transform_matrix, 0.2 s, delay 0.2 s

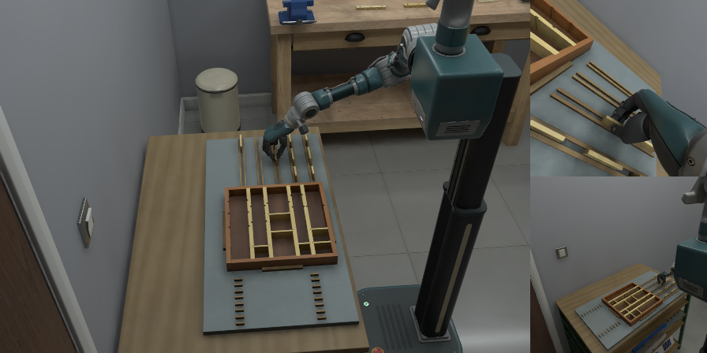R 468 -319 867, 1 1 -100, 100 0 1, 1, tips 15 38 124, 24 54 126, 6 55 125, -10 40 63, -21 39 57. Base. Camera 574 1251 2147, -3 -75 -66, -100 6 -2
matrix: -0.005 1.000 0.012 0.468 1.000 0.005 0.008 -0.319 0.008 0.012 -1.000 0.867; gripper: 0.001; thumb: 0.015 0.038 0.124; index: 0.024 0.054 0.126; middle: 0.006 0.055 0.125; ring: -0.010 0.040 0.063; little: -0.021 0.039 0.057
base: 0.000 0.000 0.000

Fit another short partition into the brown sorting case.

matrix: -0.099 0.995 -0.005 0.461 0.995 0.099 0.000 -0.302 0.000 -0.005 -1.000 0.914; gripper: 0.000; thumb: 0.017 0.056 0.118; index: 0.022 0.044 0.122; middle: 0.005 0.047 0.121; ring: -0.010 0.040 0.059; little: -0.021 0.040 0.054
